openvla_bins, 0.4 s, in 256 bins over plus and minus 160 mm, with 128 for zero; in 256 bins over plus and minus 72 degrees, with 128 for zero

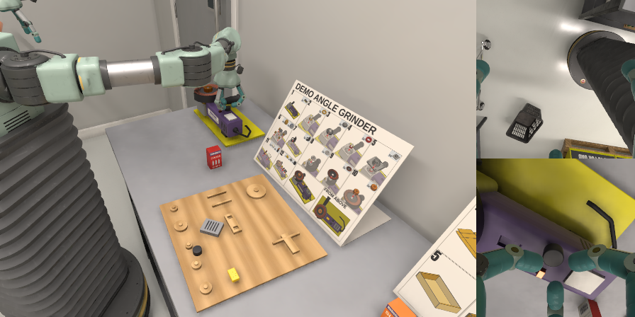R -41 -195 1164, -2 81 59, 48 53 -70, 29, tips 0 -22 132, 20 11 132, -20 11 132. L -776 -432 1098, 0 79 61, 95 19 -25, 142, tips 0 82 147, 71 -41 147, -71 -41 147. Base. Camera 663, 0 -79 -61

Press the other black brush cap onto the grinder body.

121 161 66 128 134 132 54 128 128 128 128 128 128 128 128 128 128 128 127 128 128 128 255 128 128 128 128 128 128 128 128 128 128 128 128
